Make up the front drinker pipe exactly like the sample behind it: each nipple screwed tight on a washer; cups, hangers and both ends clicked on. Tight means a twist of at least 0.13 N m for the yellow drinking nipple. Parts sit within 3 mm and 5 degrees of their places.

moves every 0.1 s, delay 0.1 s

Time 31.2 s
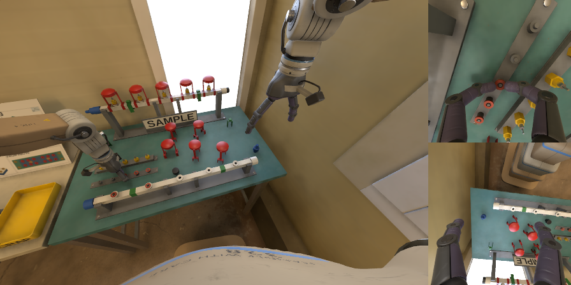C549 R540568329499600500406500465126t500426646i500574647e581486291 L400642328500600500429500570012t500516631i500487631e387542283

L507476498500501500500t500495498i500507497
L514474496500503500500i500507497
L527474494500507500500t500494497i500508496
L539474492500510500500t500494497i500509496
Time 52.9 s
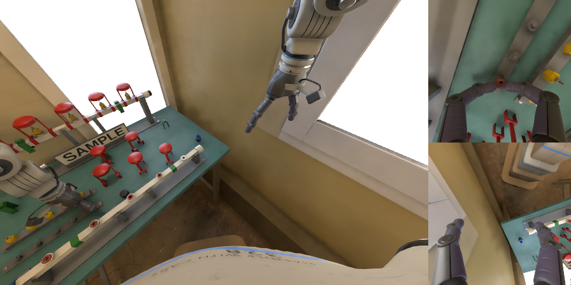C549 R540567329500600500406500465126t500426646i500574647e581486291 L381637294500600500403500526012t500517630i500487630e361537254

L531478515500505500500t500494497i500509496
L541481520500507500500
L547482524500508500500
L548482524500509500500
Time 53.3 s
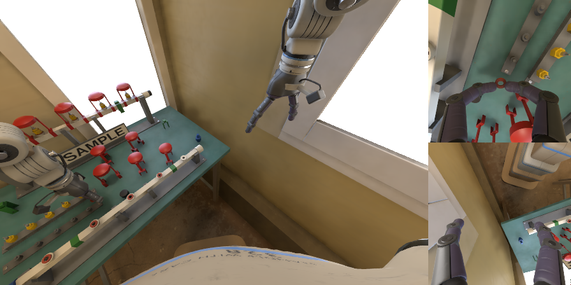C549 R540567329500600500406500465126t500426646i500574647e581486291 L392630300500600500405500532012t500517630i500488631e365534261

L549482524500509500500e532489538
L549481524500509500500e537487537
L548482524500508499500e538487533
L549482524500508499500e543484531
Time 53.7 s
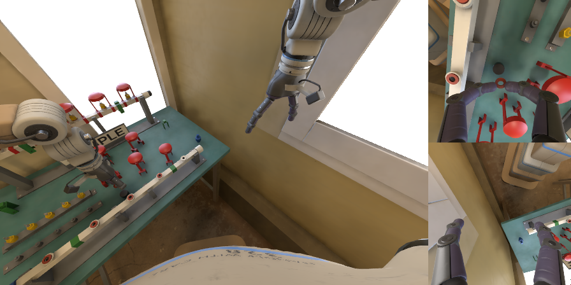C549 R540568329500600500406500465126t500426646i500574647e581486291 L412623310499600500410499544012t500517630i500488631e378530276

L549481524500508499500e546484528
L548482524500509500500
L548483524501509500500
L549485525501509500500
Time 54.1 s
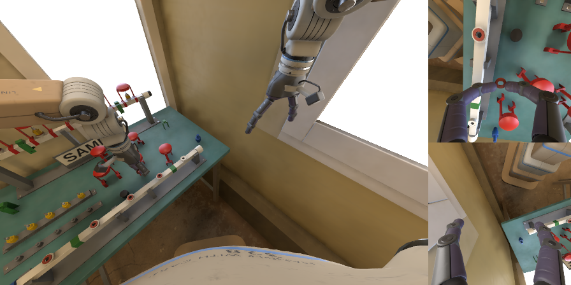C549 R540568329500600500406500465126t500426646i500574647e581486291 L432616320500600500416500554012t500517630i500488631e396524287

L548489525500508499500
L549492525500508499500
L549496524501508500500
L543501522501508500500
